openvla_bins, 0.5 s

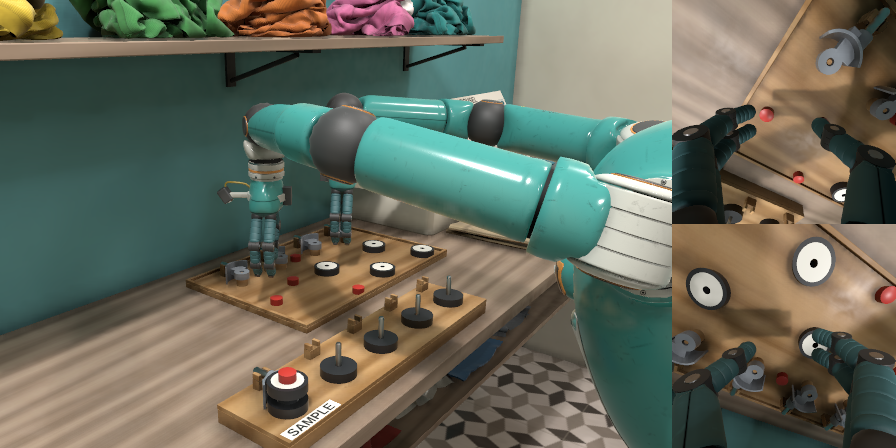R 14 13 1250, -1 95 30, -10 30 -95, 59, tips 0 -38 146, 12 37 147, -12 37 147. L -117 62 1093, -1 95 30, 10 -30 95, 58, tips 0 38 145, 12 -37 147, -12 -37 147. Base. Camera 468, 1 -95 -30

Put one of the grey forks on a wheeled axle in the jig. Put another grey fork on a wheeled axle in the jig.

128 128 128 128 128 128 119 128 128 128 128 128 128 128 128 128 128 128 128 128 128 128 119 128 128 128 128 128 128 128 128 128 156 117 128
